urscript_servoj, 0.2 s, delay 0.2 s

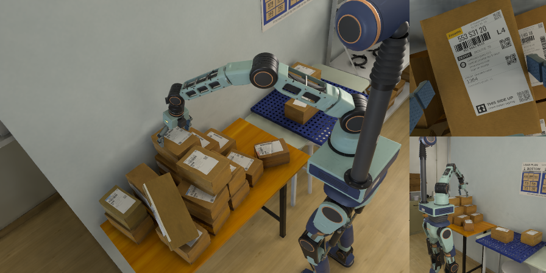R joints -38 52 -6 62 -2 49 37, 642 387 1048, 31 8 -95, -1 -100 -9, 138. Torso joints 452. Base. Camera -325 888 2027, 60 -41 -68, -68 -72 -16
servoj([-0.6617, 0.9086, -0.1080, 1.0737, -0.0362, 0.8562, 0.6467])
rq_move(0)
set_torso([0.452])
set_base([0.000, 0.000, 0.0000])

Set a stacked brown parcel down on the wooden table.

servoj([-0.7021, 0.9574, -0.1430, 0.9980, -0.0720, 0.9266, 0.6788])
